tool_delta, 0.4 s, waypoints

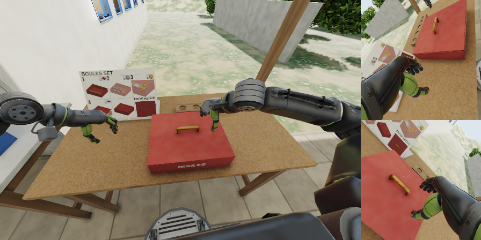R 116 365 346, -2 100 2, -33 -2 94, 73, tips 15 3 124, 21 90 125, 4 91 125, -12 91 122, -27 92 108. L -290 377 280, 0 100 1, -70 0 -72, 51, tips 15 -14 125, 21 -80 126, 4 -80 126, -12 -81 122, -27 -82 110. Base. Head -9 46. Camera 561, 0 72 69, 100 0 0

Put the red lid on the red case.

R439461480503499498501t500500500i500500500m500500500r500500500l499499500 L501500500500500500499t500500500i500500500m500501500r500500500l500500500 B500500500
